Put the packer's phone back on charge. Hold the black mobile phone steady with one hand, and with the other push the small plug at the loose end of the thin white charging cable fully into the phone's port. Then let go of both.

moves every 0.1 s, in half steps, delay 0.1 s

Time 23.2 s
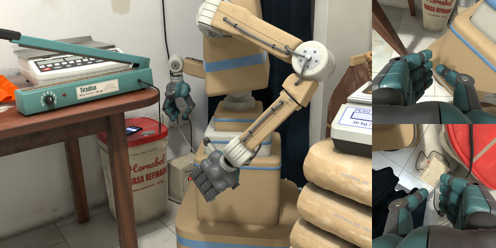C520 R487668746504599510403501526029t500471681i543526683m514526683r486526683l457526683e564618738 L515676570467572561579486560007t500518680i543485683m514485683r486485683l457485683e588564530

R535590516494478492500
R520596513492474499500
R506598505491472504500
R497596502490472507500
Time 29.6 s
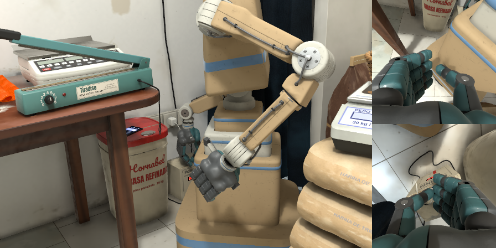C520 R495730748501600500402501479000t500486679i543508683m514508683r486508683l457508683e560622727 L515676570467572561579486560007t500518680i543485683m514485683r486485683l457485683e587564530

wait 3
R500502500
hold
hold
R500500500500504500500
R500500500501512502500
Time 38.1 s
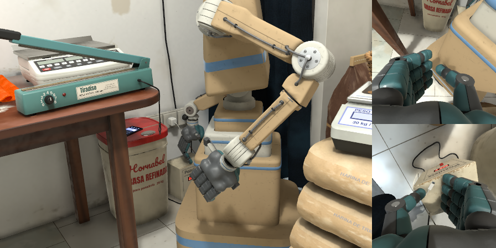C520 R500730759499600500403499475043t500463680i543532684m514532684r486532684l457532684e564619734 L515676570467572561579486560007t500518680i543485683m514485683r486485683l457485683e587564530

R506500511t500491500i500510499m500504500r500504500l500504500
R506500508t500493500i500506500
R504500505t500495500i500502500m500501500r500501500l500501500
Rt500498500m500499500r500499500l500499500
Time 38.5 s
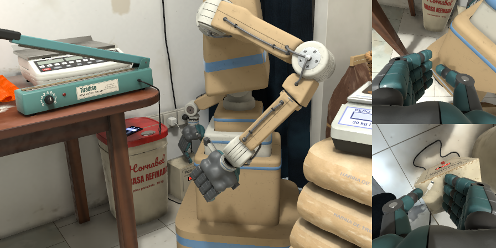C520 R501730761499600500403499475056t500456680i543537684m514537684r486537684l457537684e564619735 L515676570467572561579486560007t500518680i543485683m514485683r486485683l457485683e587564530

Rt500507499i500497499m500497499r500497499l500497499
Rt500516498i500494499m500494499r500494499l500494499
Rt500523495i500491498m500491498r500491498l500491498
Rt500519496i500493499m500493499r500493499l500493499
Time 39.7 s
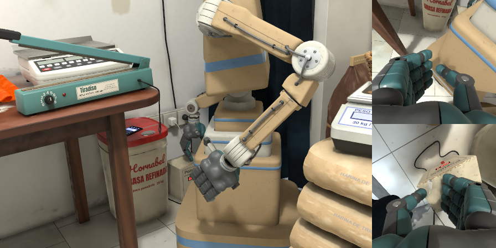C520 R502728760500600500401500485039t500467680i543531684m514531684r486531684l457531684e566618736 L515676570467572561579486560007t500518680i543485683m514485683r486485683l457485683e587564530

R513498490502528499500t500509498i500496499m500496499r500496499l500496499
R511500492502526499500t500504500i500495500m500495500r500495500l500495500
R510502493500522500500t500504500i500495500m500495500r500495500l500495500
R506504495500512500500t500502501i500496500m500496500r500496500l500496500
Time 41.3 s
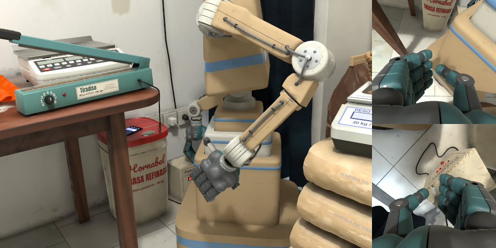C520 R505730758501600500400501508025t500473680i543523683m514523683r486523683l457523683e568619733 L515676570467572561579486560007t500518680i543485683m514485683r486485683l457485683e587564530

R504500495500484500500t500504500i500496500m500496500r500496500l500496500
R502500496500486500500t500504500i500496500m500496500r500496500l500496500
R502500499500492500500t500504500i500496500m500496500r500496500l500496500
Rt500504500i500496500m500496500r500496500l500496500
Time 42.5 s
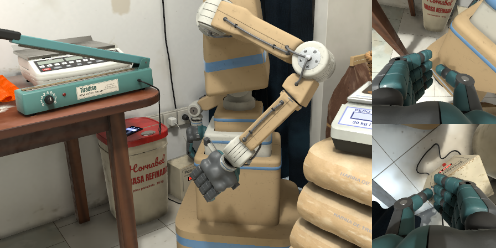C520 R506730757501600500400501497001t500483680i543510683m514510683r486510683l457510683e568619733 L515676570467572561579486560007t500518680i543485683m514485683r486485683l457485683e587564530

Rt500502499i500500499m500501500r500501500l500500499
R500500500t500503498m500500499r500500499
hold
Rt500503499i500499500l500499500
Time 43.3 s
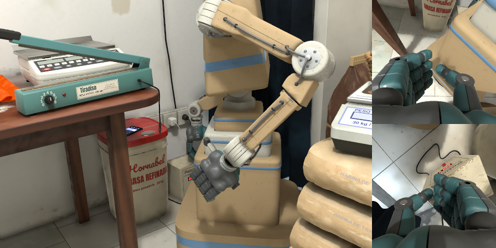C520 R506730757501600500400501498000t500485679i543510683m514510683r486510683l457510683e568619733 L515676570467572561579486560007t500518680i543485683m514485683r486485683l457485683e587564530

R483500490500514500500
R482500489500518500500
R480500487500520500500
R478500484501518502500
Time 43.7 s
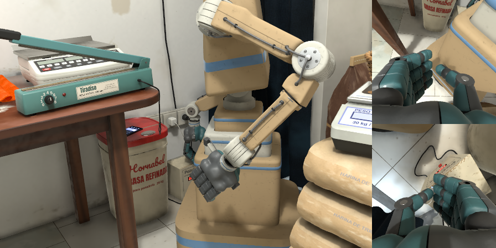C520 R502730755501600500400501509000t500485679i543509683m514509683r486509683l457509683e566620732 L515676570467572561579486560007t500518680i543485683m514485683r486485683l457485683e587564530

R480500480501518502500
R483500480500516500500
R486500481500514500500
R488500481500512500500
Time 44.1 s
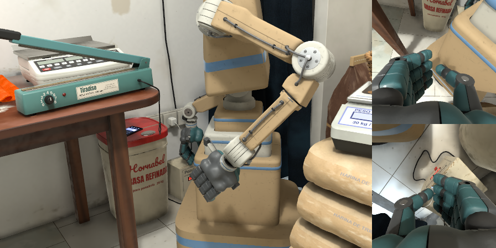C520 R499730751501600500402501521000t500485679i543509683m514509683r486509683l457509683e563621729 L515676570467572561579486560007t500518680i543485683m514485683r486485683l457485683e587564530

R491500484500510500500
R493500488500508500500
R496500491501506502500
R497500492
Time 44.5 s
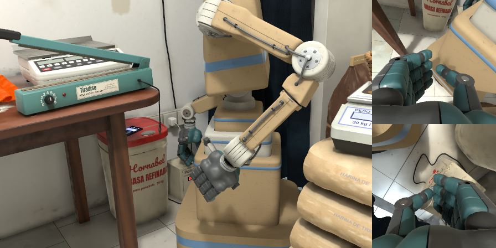C520 R497730749501600500404501528000t500485679i543509683m514509683r486509683l457509683e562622727 L515676570467572561579486560007t500518680i543485683m514485683r486485683l457485683e587564530

R498500494500502500500
hold
hold
hold
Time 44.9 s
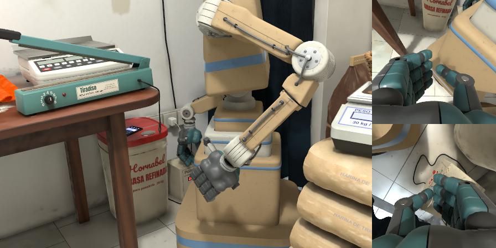C520 R497730748501600500404501529000t500485679i543509683m514509683r486509683l457509683e562622726 L515676570467572561579486560007t500518680i543485683m514485683r486485683l457485683e587564530

hold
hold
hold
hold
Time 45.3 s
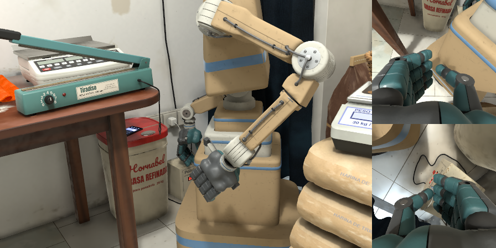C520 R497730748501600500404501529000t500485679i543509683m514509683r486509683l457509683e562622726 L515676570467572561579486560007t500518680i543485683m514485683r486485683l457485683e587564530

hold
hold
hold
hold
Rr500499500
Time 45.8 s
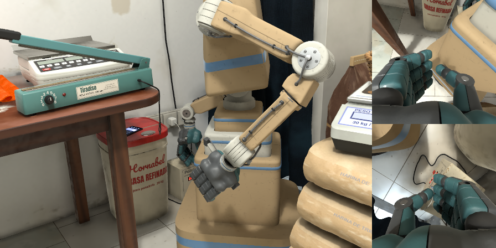C520 R497730748501600500404501529000t500485679i543509683m514509683r486509683l457509683e562622726 L515676570467572561579486560007t500518680i543485683m514485683r486485683l457485683e587564530

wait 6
R502500499498500501500t500501500
R503498498498500504500r500499500
R504496499t500499500r500501500
R504496499i500501500m500501500l500501500
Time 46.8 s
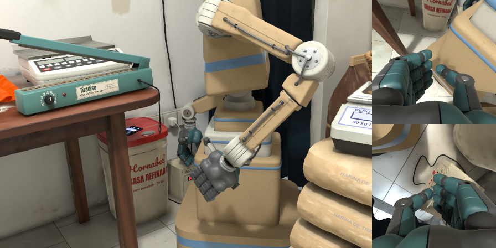C520 R497730748499600500404500529000t500485679i543509683m514509683r486509683l457509683e563622726 L515676570467572561579486560007t500518680i543485683m514485683r486485683l457485683e587564530

R504498499501500504500t500497500i500503500m500503500r500503500l500503500
R506500498503500508500t500497500i500503500m500503500r500503500l500503500
R508504497505500516500t500494500i500507500m500507500r500507500l500507500
R508506497508500524500t500488500i500513500m500513500r500513500l500513500
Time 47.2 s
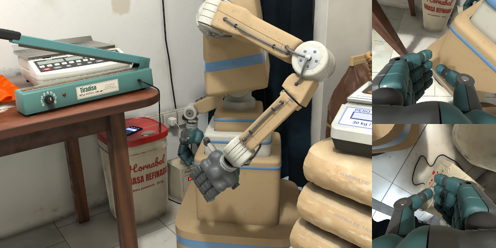C520 R498730747495600501404495529003t500483679i543512683m514512683r486512683l457512683e566621726 L515676570467572561579486560007t500518680i543485683m514485683r486485683l457485683e587564530

R510508497509500528500t500487501
R508510497510500533500t500490501m500511501r500509501
R503510498509500536500t500496501i500506501m500509501l500505501
R503510498510500533500m500505501
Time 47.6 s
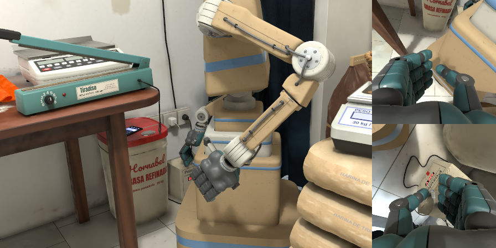C520 R499732747473596507408472528025t500472680i543523683m514523683r486523683l457523683e576619720 L515676570467572561579486560007t500518680i543485683m514485683r486485683l457485683e588564530

R504510499510500530500m500502500
R503510498508500527500m500501500
R503508498506500521500
R503506500505500514500
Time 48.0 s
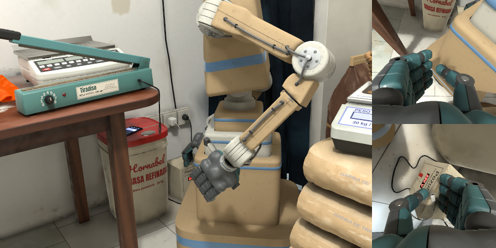C520 R499734747454588514416452526027t500472680i543525683m514525683r486525683l457525683e581618716 L515676570467572561579486560007t500518680i543485683m514485683r486485683l457485683e587564530

R501502502502500506500
hold
hold
hold
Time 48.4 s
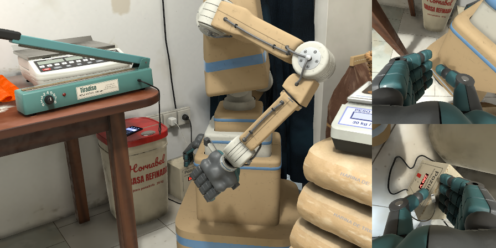C520 R499734747450585515419447525027t500472680i543525683m514525683r486525683l457525683e582618715 L515676570467572561579486560007t500518680i543485683m514485683r486485683l457485683e587564530

Ri500499500m500500501
hold
R500500500r500499500
hold
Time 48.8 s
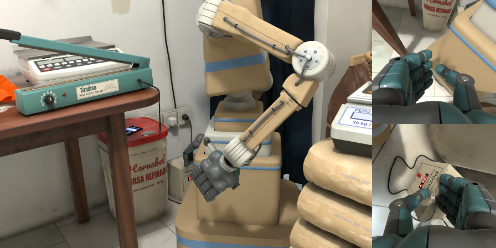C520 R499734747450585515419448525027t500472680i543525684m514525684r486525684l457525684e582618715 L515676570467572561579486560007t500518680i543485683m514485683r486485683l457485683e587564530

hold
hold
hold
hold
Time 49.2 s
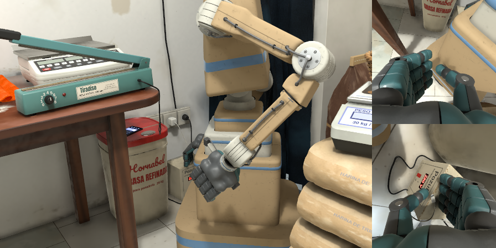C520 R499734747450585515419448525027t500472680i543525684m514525684r486525684l457525684e582618715 L515676570467572561579486560007t500518680i543485683m514485683r486485683l457485683e587564530

Rm500499500
Rm500499500
hold
hold
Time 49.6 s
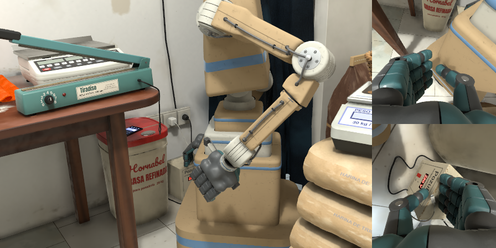C520 R499734747450585515419447525027t500472680i543524684m514524684r486524684l457524684e582618715 L515676570467572561579486560007t500518680i543485683m514485683r486485683l457485683e587564530

hold
hold
hold
Rl500499500
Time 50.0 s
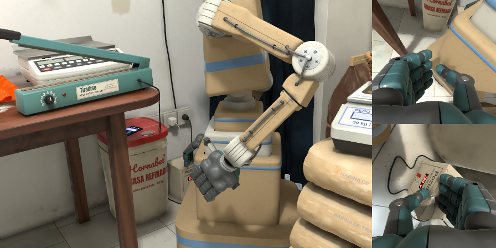C520 R499734747450585515419447525027t500472680i543524684m514524684r486524684l457524684e582618715 L515676570467572561579486560007t500518680i543485683m514485683r486485683l457485683e587564530

hold
hold
hold
hold
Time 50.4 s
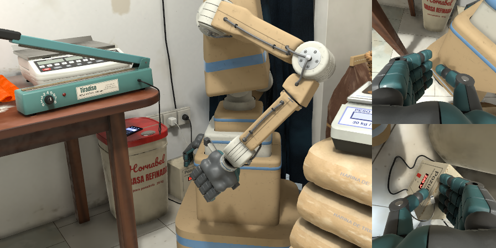C520 R499734747450585515419447525027t500472680i543524684m514524684r486524684l457524684e582618715 L515676570467572561579486560007t500518680i543485683m514485683r486485683l457485683e587564530

hold
hold
hold
hold
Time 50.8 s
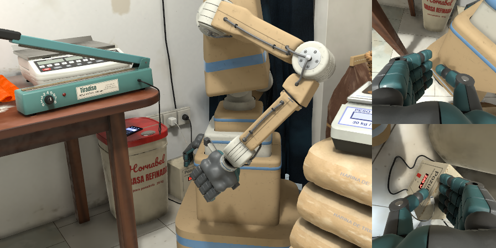C520 R499734747450585515419447525027t500472680i543524684m514524684r486524684l457524684e582618715 L515676570467572561579486560007t500518680i543485683m514485683r486485683l457485683e587564530

hold
hold
hold
Rm500500499
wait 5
R505500504500498500500i500501500m500501500r500501500l500501500
R508500507500494500500
R512500509499492498500m500502500
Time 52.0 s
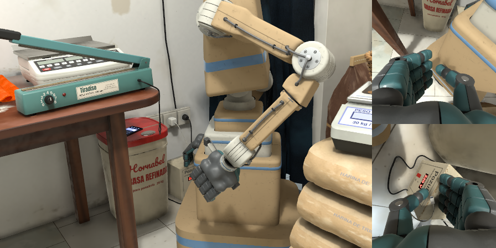C520 R499734747449585515419447525027t500472680i543524683m514524683r486524683l457524683e582618715 L515676570467572561579486560007t500518680i543485683m514485683r486485683l457485683e587564530

R511500512499492498500
R514500512499492498500
R514498512500492497500
R512498513500492497500
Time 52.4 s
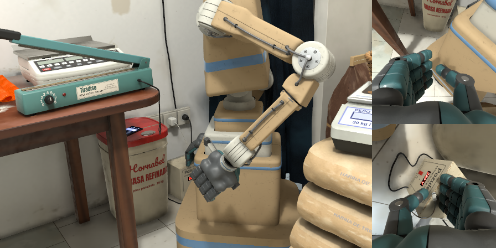C520 R502735749449585512417448520028t500472680i543526684m514526684r486526684l457526684e583617718 L515676570467572561579486560007t500518680i543485683m514485683r486485683l457485683e587564530

R509498508499494498500
R506498505t500504499i500498500m500498500r500498500l500498500
R504498502t500505498i500498499m500498499r500498499l500498499
R503498500
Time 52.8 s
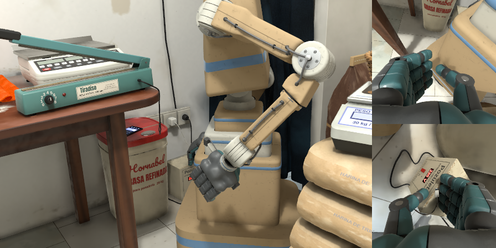C520 R504734751450586509416449516028t500472680i543526684m514526684r486526684l457526684e584616721 L515676570467572561579486560007t500518680i543485683m514485683r486485683l457485683e587564530

R504498499t500504499i500498499m500498499r500498499l500498499
R504496499i500499500m500499500r500499500l500499500
hold
R502496499i500499500m500499500r500499500l500499500
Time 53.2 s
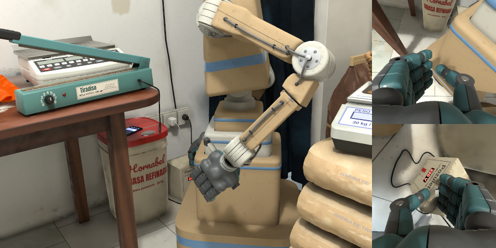C520 R505734751450586509415449516021t500476679i543524683m514524683r486524683l457524683e585615720 L515676570467572561579486560007t500518680i543485683m514485683r486485683l457485683e587564530

R503496500t500502500i500499500m500499500r500499500l500499500
Rt500501502i500497501m500497501r500497501l500497501
Ri500497501m500497501r500497501l500497501
Rt500501501i500496500m500496500r500496500l500496500
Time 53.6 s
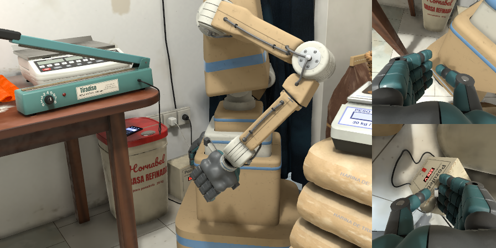C520 R505734751450586509415449516019t500478679i543523683m514523683r486523683l457523683e586615720 L515676570467572561579486560007t500518680i543485683m514485683r486485683l457485683e587564530

Rt500508498i500496499m500496499r500496499l500496499
Rt500506498i500498499m500498499r500498499l500498499
Rt500504499
R502498499i500499500m500498500r500498500l500499500
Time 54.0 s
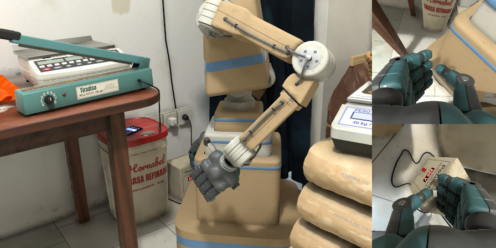C520 R505734751450586509416449516012t500481679i543519683m514519683r486519683l457519683e586615720 L515676570467572561579486560007t500518680i543485683m514485683r486485683l457485683e587564530

hold
Rm500499500r500499500
R502498499t500502500i500499500m500499500r500499500l500499500
hold
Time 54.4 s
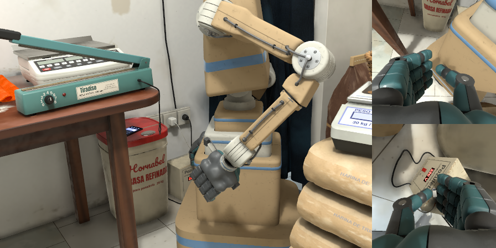C520 R505733751450586509416449516011t500482679i543518683m514518683r486518683l457518683e586615720 L515676570467572561579486560007t500518680i543485683m514485683r486485683l457485683e587564530

R500496500
Ri500499500m500499500r500499500l500499500
hold
Ri500499500m500499500r500499500l500499500
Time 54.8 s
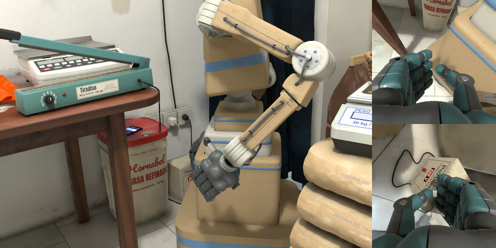C520 R506733751450586509415449516009t500483679i543518683m514518683r486518683l457518683e586615720 L515676570467572561579486560007t500518680i543485683m514485683r486485683l457485683e587564530

hold
Ri500499500m500499500l500499500
Rt500502500
Rr500499500
Ri500499500m500499500l500499500
Rt500503499i500498500m500498500l500498500
R500496500t500504498i500498499m500498499r500498499l500498499
R500492500
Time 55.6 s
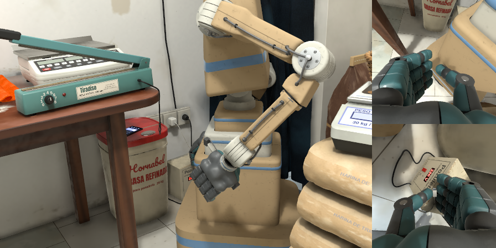C520 R506733751450586509415449516008t500483680i543517683m514517683r486517683l457517683e586615720 L515676570467572561579486560007t500518680i543485683m514485683r486485683l457485683e587564530

R501484502t500505498i500498499m500498499l500498499
R503480500t500504499r500498500
R500476500
R498476501
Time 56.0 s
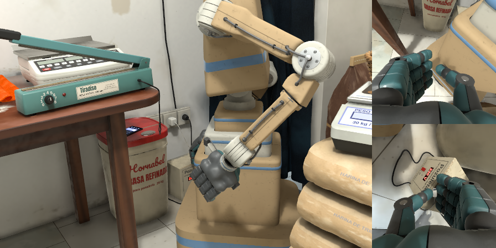C520 R506730751450586509416449516007t500484679i543516683m514516683r486516683l457516683e588614720 L515676570467572561579486560007t500518680i543485683m514485683r486485683l457485683e587564530

R497482502
hold
hold
hold
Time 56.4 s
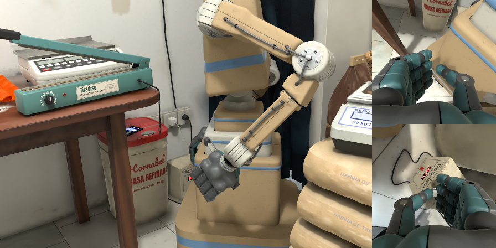C520 R505727751450586509415449516007t500484679i543516683m514516683r486516683l457516683e590613720 L515676570467572561579486560007t500518680i543485683m514485683r486485683l457485683e587564530

hold
hold
hold
hold
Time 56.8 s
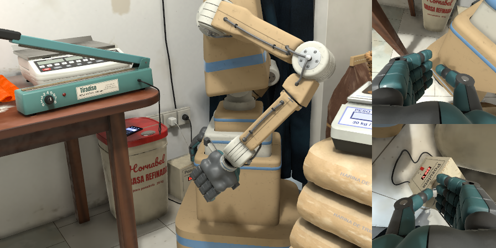C520 R505727751450586509416449516007t500484679i543516683m514516683r486516683l457516683e590613720 L515676570467572561579486560007t500518680i543485683m514485683r486485683l457485683e587564530

hold
hold
hold
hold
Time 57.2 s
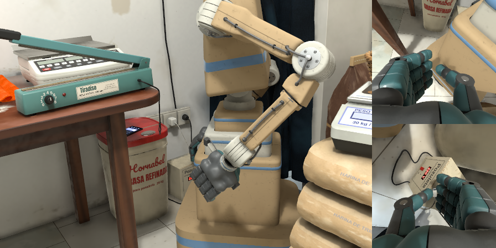C520 R505727751450586509416449516007t500484679i543516683m514516683r486516683l457516683e590613720 L515676570467572561579486560007t500518680i543485683m514485683r486485683l457485683e587564530

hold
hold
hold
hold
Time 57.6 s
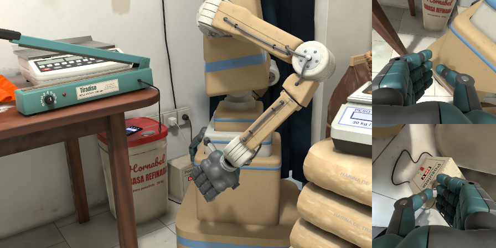C520 R505727751450586509416449516007t500484679i543516683m514516683r486516683l457516683e590613720 L515676570467572561579486560007t500518680i543485683m514485683r486485683l457485683e587564530

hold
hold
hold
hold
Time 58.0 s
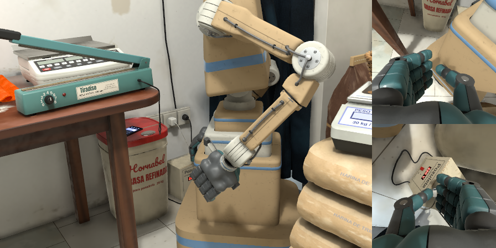C520 R505727751450586509416449516007t500484679i543516683m514516683r486516683l457516683e590613720 L515676570467572561579486560007t500518680i543485683m514485683r486485683l457485683e587564530

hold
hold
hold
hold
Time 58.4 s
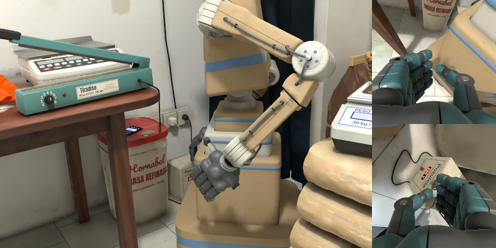C520 R505727751450586509416449516007t500484679i543516683m514516683r486516683l457516683e590613720 L515676570467572561579486560007t500518680i543485683m514485683r486485683l457485683e587564530

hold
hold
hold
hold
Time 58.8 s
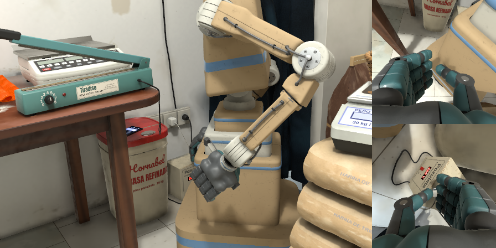C520 R505727751450586509416449516007t500484679i543516683m514516683r486516683l457516683e590613720 L515676570467572561579486560007t500518680i543485683m514485683r486485683l457485683e587564530

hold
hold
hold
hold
